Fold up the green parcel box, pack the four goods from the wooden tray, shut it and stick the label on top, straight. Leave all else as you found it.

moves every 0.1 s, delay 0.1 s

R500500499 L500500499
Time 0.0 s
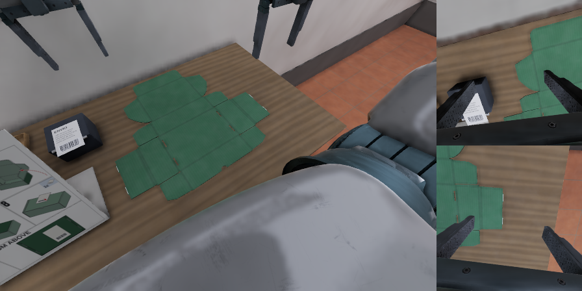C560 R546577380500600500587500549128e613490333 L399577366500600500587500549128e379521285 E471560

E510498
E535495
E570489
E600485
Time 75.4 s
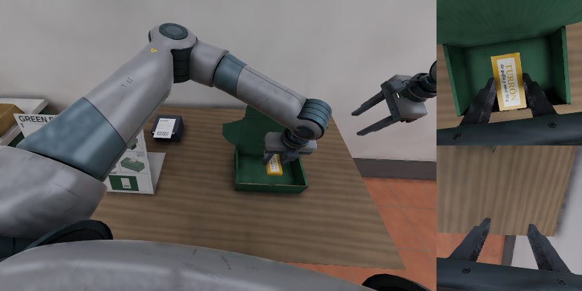C554 R630612354494597525505475597070e663532259 L557632324500599517600501497049e481548345 E509554

L530504498
L515502500
hold
L500500500
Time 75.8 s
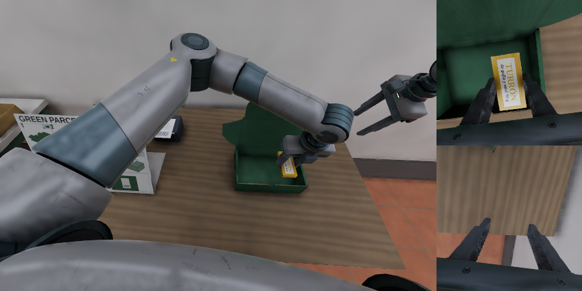C554 R630612355494597525505475597070e663532259 L565634324500598517600500497049e487549343 E509554

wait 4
L498499500
hold
L498499499
hold
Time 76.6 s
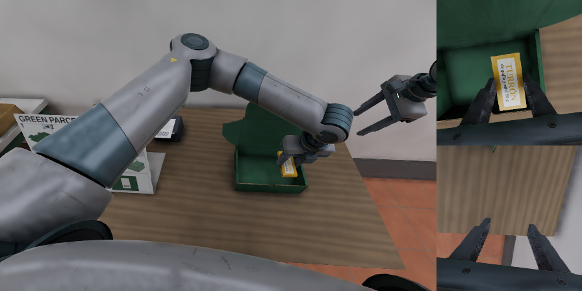C554 R630612355494597525505475597070e663532259 L565634324501598518600500497049e487550343 E509554

hold
hold
L499507500e501501500
L498516500
L498532500500501500500
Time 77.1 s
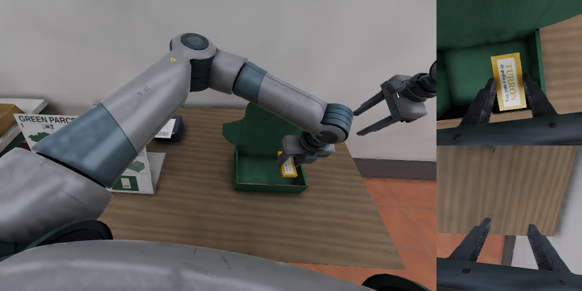C554 R630612355494597525505475597070e663532259 L565634324501598518600500497049e487550343 E509554

L498544499
L498548499
L498544499
L499533499e503521496
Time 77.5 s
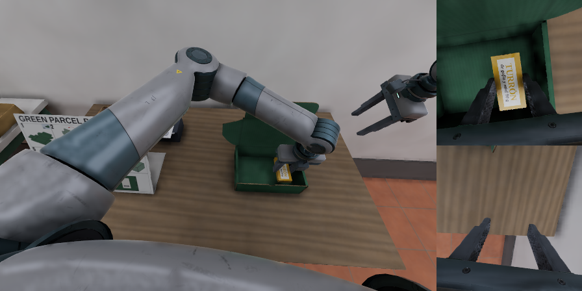C554 R630612354494597525505475597070e663532259 L565649324500598517600500496049e488560342 E509554

L499523499e502513497
L499512499
L499505499500500500514
hold
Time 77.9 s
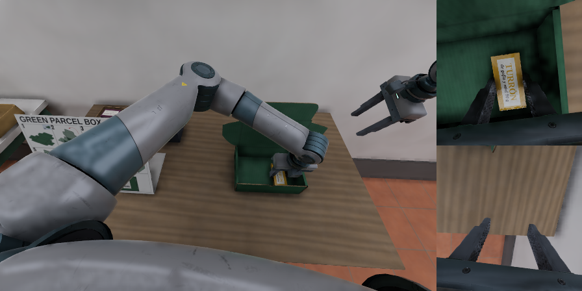C554 R630613355494597525505475597070e663532259 L565658324501598517600500496049e489564341 E509554

hold
hold
L499497499
L499483499
L499466500
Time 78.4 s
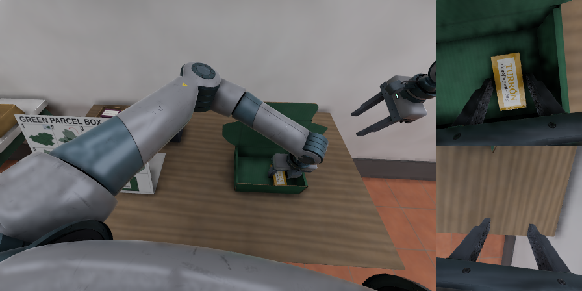C554 R630613355494597525505475597070e663532259 L564657324500598517600500496063e489564341 E509554

L496449500496500500503
L490441499491500500506e481466511
L477442500487500500500
L463450500486500500500
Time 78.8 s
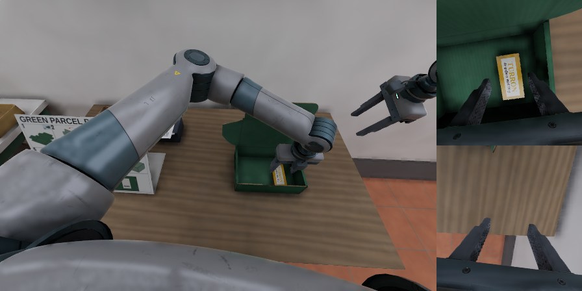C554 R630613355494597525505475597070e663532259 L563643324500599513600500496069e486556343 E509554

L448466501490500501500
L439479502494500501500
L433489502
L431491503e436491510
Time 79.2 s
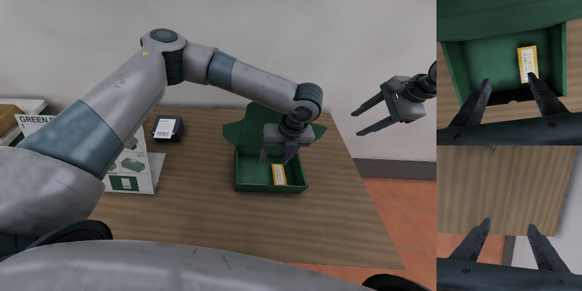C554 R630613354494597525505475597070e663532259 L549629325501600501600500496069e468549349 E509554

L430493503e433490507
L430493503
L431494504
L431494507500499501500
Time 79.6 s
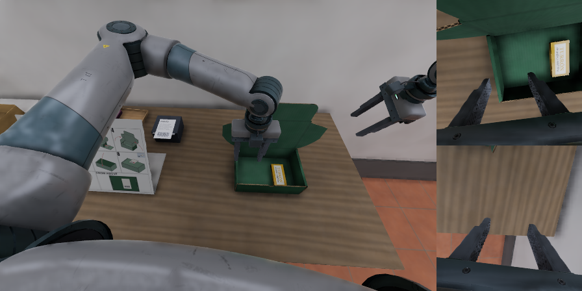C554 R630613354494597525505475597070e663532259 L522626326501600501600499496069e439546352 E509554

L432494513500496501500
L434494519500493502500
L437495526501490502500e433492484
Re500502500 L440496532501487502500
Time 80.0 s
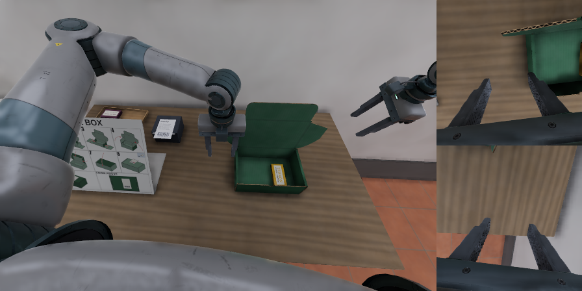C554 R630613354494597525505475597070e663532259 L502624330500600501600500499069e420545349 E509554

L443497538502485502500
L445497542502484503500
L447496544503483503500
L448497544503483503500e462495480
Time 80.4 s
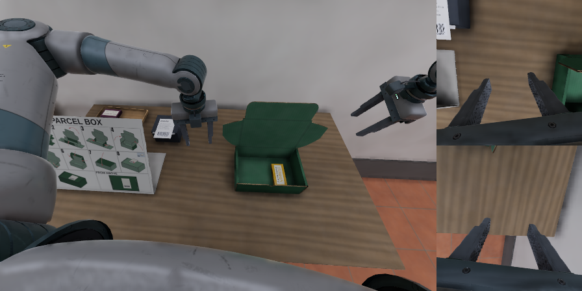C554 R630613355494597525505475597070e663532259 L480622345498600502598502518069e396543340 E509554

L448498544503482503500e464496480
L448497544503482503500e468498481
L447497544503482502500e473499482
L447497543503483502500e476498483
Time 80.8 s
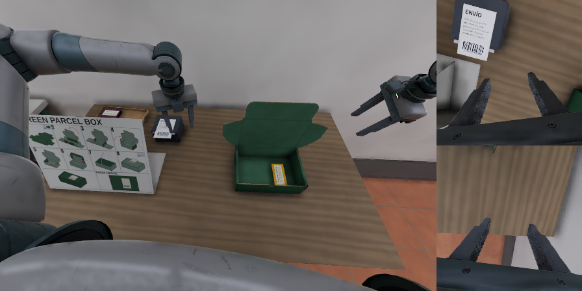C554 R630613355494597525505475597070e663532259 L462621360494600504592504539069e384542333 E509554

L446499542503483502500
L445500540503483503500
L443501538503482503500
L441503535503482503500
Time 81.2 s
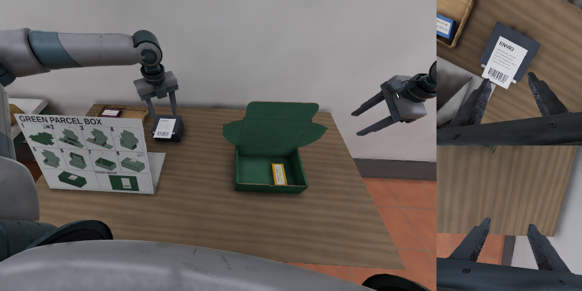C554 R630612355494597525505475597070e663532259 L443620375491599505582505557069e376542328 E509554

L439505532503482503500e483503486
L439507530503483503500e485502487
L438508528504483502500
L437508527504483502500
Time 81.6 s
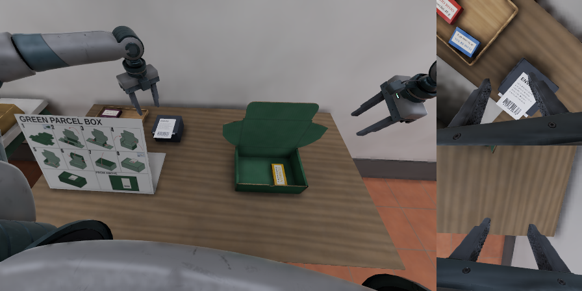C554 R630613355494597525505475597070e663532259 L425622385487599505569505572069e372543324 E509554

L437509525503483503500
L437509525503483503500
L438509525503483503500e497503497
L437510525503482503500
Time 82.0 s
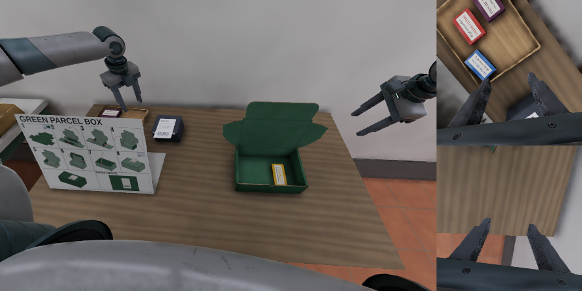C554 R630612355494597525505475597070e663532259 L400625396483598505550504586069e368546320 E509554

L437509525503482503500
L437509525503483503500
L438509525504483503500
L440512524504484503500
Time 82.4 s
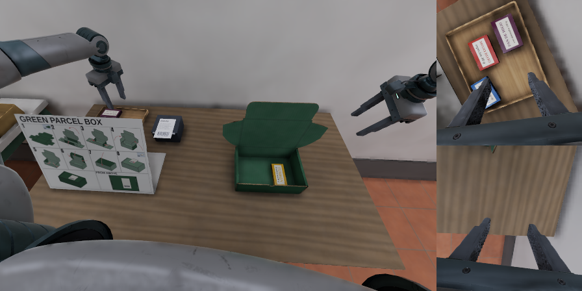C554 R630613355494597525505475597070e663532259 L381628403480598504533503594069e369547321 E509554

L446523522503485502500e518516515
L455534518503488502500e521520518
L471538512502492502500
L486533506
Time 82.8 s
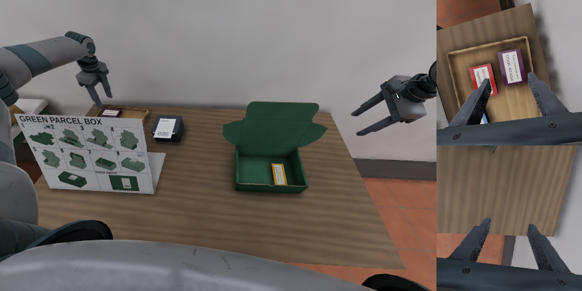C554 R630612355494597525505475597070e663532259 L361635411478597502515501599069e374553326 E509554

L496521502
hold
hold
hold
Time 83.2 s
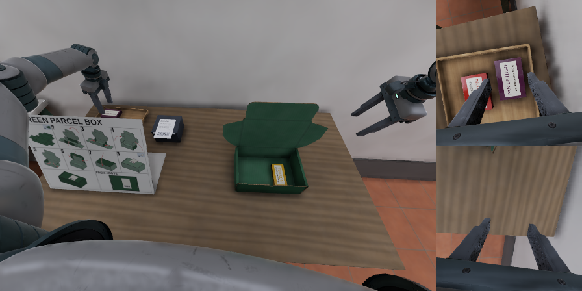C554 R630613354494597525505475597070e663532259 L358644413476597503512500599069e378558328 E509554

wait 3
L501500499
L502500499
hold
hold
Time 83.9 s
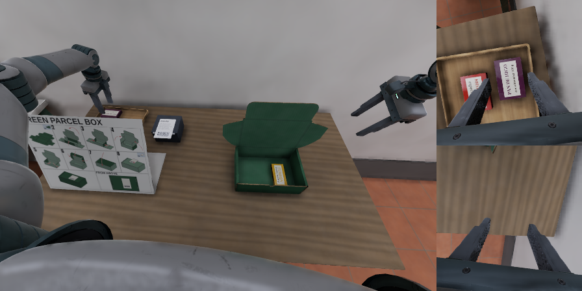C554 R630613354494597525505475597070e663532259 L358645413476597503512500599069e377558328 E509554

hold
L500505499
L499512499
L499523499
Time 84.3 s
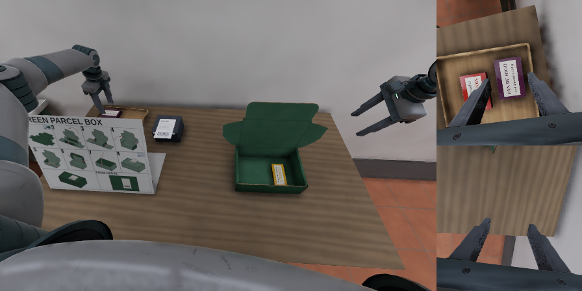C554 R630613354494597525505475597070e663532259 L358645413476597503512500599069e377558328 E509554

L499529499
L500529499
L501522499
L501513499
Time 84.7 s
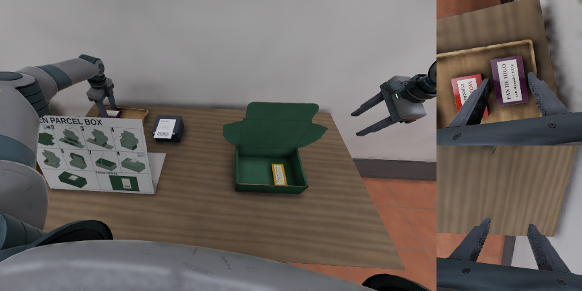C554 R630613354494597525505475597070e663532259 L358656412476597502512500599069e381565330 E509554

L500505499
hold
hold
L500500499500500500485
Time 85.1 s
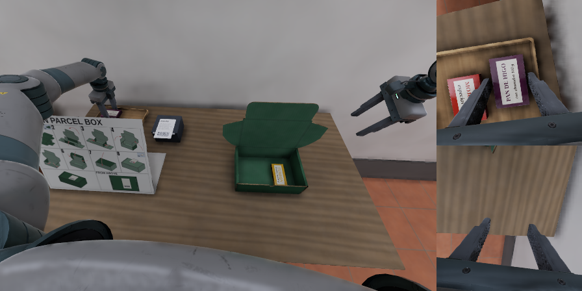C554 R630613354494597525505475597070e663532259 L358657412476597503512500599069e381566330 E509554

hold
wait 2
L500498499500500500495
L500489499
L500477499
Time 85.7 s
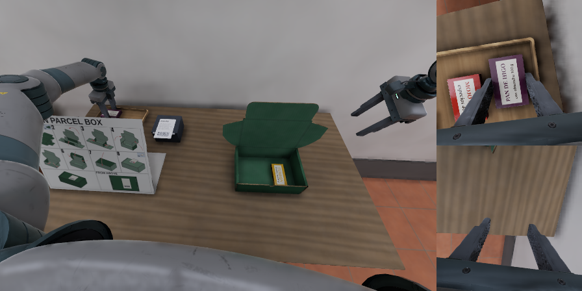C554 R630613354494597525505475597070e663532259 L358657412476597503512500599060e381566330 E509554

L501458499e489474494
L503445497e486466492
L514440493500504500500
L527446487500508500500
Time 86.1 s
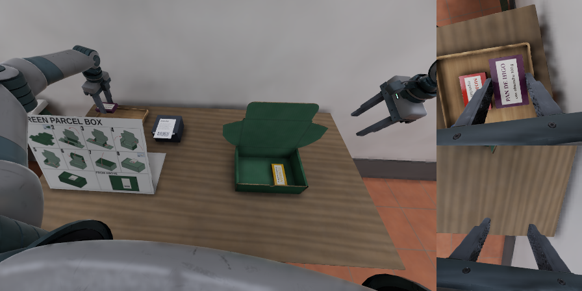C554 R630613354494597525505475597070e663532259 L359643412476597503512500599060e377558328 E509554

L544461482500512500500
L555475477499515499500
L561485475499517499500e487488487
L563489474499517499500e492490492
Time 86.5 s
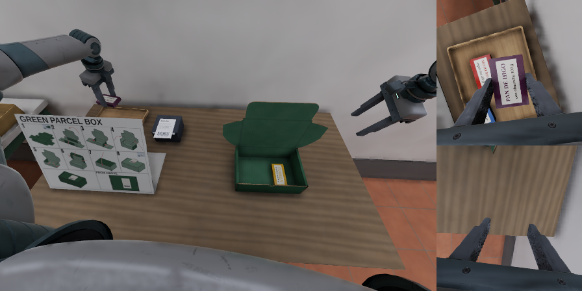C554 R630613354494597525505475597070e663532259 L376629405476597508529500596060e368548320 E509554

L564490473499518499500e496491496
L564491473499518499500e499494499
L565490473499518499500e503494503
L565490474499518499500e506495506
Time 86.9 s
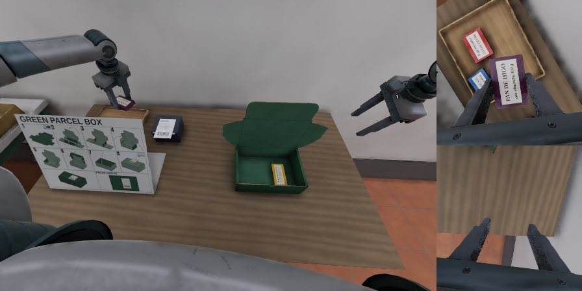C554 R630613355494597525505475597070e663532259 L398626397479597512549500587060e366545319 E509554

L565491473500518500500e508495508
L565491474500518500500e513494512
L564491472500518499500e513493512
L564492470499518499500e517494515
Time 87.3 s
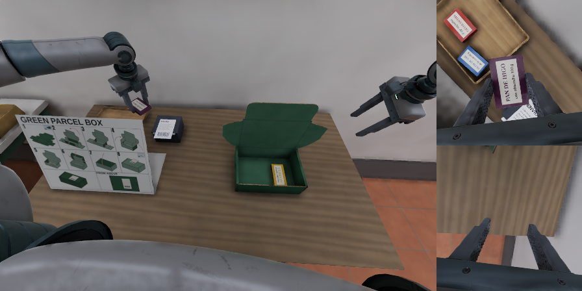C554 R630613354494597525505475597070e663532259 L420622388481597517566500575060e370543322 E509554

L562493468499518499500e517495515
L561495466499518500500e521496518
L559497463499518500500e520496517
L558499460499518500500e524497519
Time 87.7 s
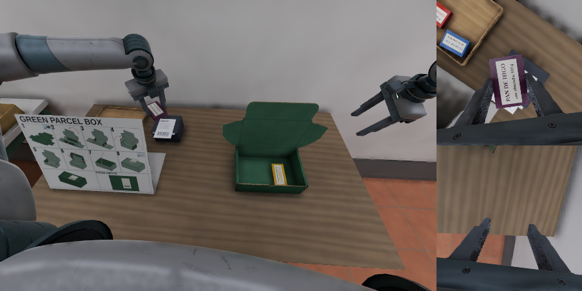C554 R630613355494597525505475597070e663532259 L439620378485597520579500561060e374541326 E509554

L556501457499518499500e524498518
L554501456500518499500e528497519
L553502455500518499500
L553503455500518500500
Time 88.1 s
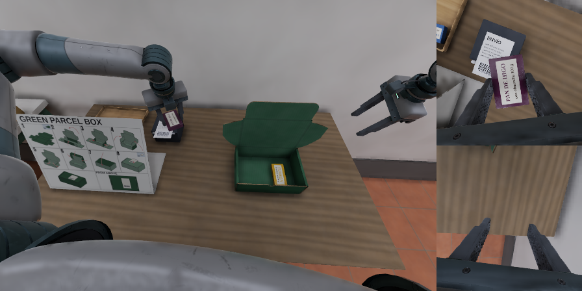C554 R630612354494597525505475597070e663532259 L461620362490597523592500540060e385540334 E509554

L553503454499518500500
L553503454499517500500
L552503454499517499500e549500523
L553504455499517499500
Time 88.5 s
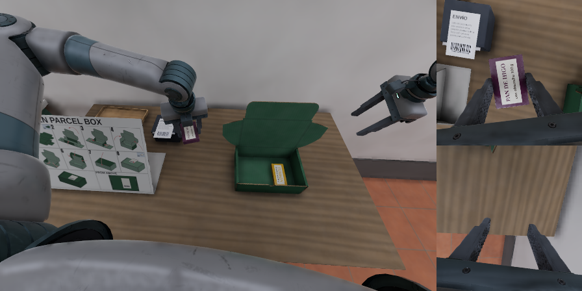C554 R630612355494597525505475597070e663532259 L480621347495597524598500520060e401540342 E509554

L554505457499517499500
L556506460500515500500
L559509466500512500500
L561511471500509500500e575510513
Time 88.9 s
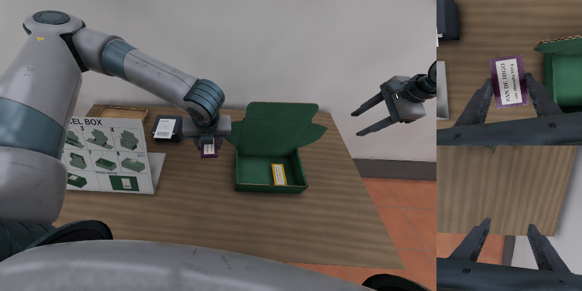C554 R630613355494597525505475597070e663532259 L496623334499597524600500503060e417541348 E509554

L563514478500506499500e573510508
L564516485500504499500
L564518489
L562518491
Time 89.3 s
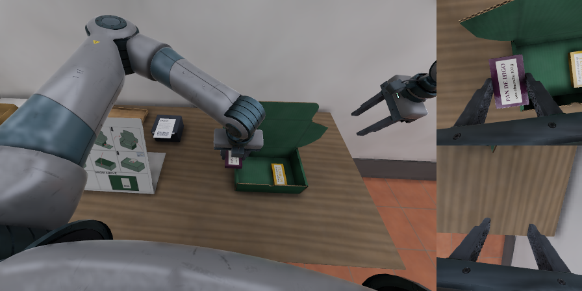C554 R630612355494597525505475597070e663532259 L519628327500597524600501496060e443544352 E509554

L552515493
L539511495
L522506498
hold
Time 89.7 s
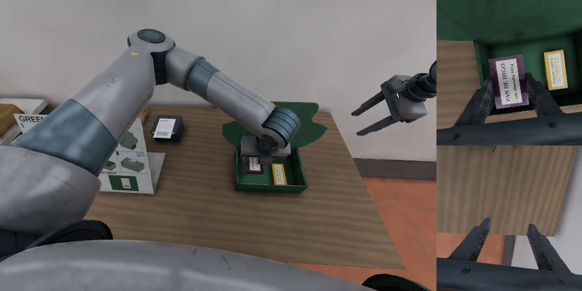C554 R630612354494597525505475597070e663532259 L537633325501597524600501496060e464551350 E509554

hold
hold
hold
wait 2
L498500499
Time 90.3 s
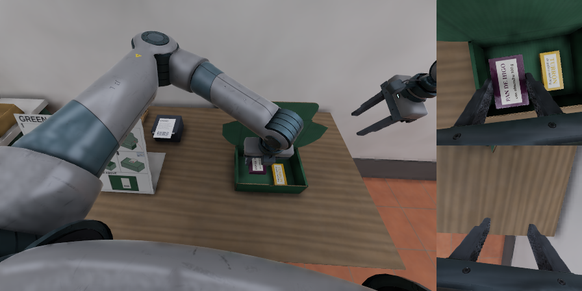C554 R630612355494597525505475597070e663532259 L537633325501597524600500495060e465551350 E509554

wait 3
L498507500
L498516500
L498532499e501520499
L499543499e502527498
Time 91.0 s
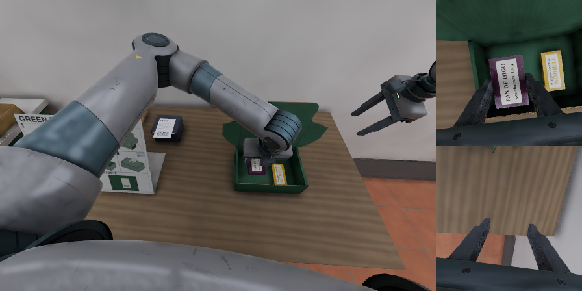C554 R630612355494597525505475597070e663532259 L537637326501597524600500495060e464555350 E509554

L499548498e503529497
L499544499
L499533499
L498523499
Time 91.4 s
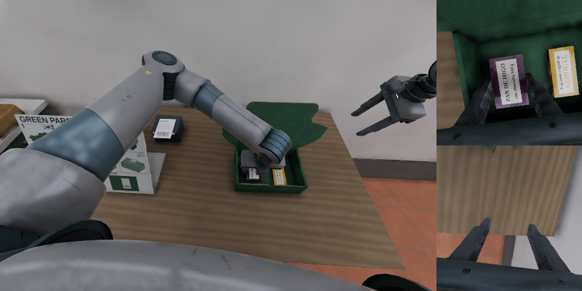C554 R630613355494597525505475597070e663532259 L537653325501597524600500495060e466565349 E509554

hold
L499505500500500500514
hold
L499500499
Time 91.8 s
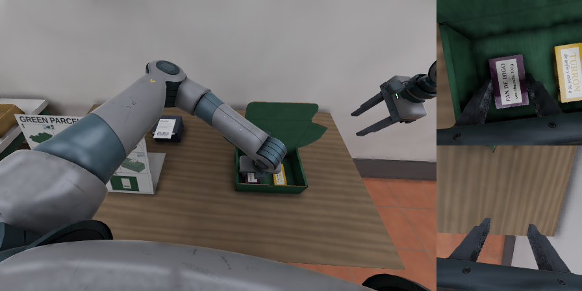C554 R630613354494597525505475597070e663532259 L537658325501597524600500495074e466567348 E509554

hold
L499497499
L499482500
L499465500499500500496
L496450499495500500500
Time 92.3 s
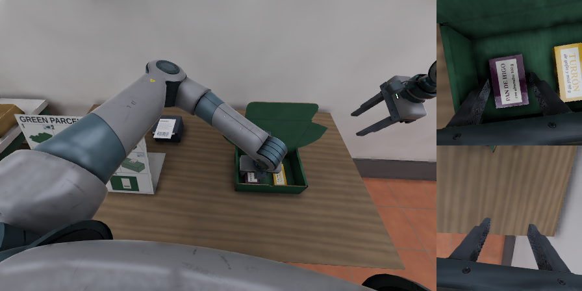C554 R630613354494597525505475597070e663532259 L537654325501597524600500495074e465564349 E509554

L490444499489500500492e477464507
L480445499484500501500e463466508
L470451500481500501500e451473507
L455463501485500501500e442481505
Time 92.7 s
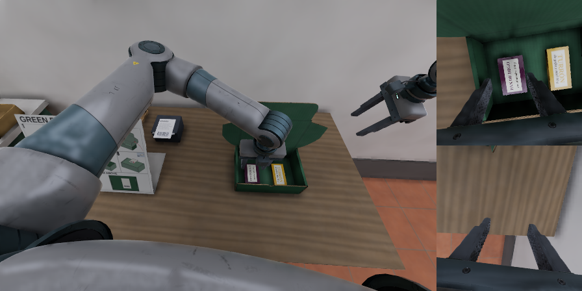C554 R630613355494597525505475597070e663532259 L534638325501599514600500495066e458555351 E509554

L443473502491500500500e434486502
Re499499501 L435481505496499500500e430487498
L432485508498496501500
L433489516500492501500
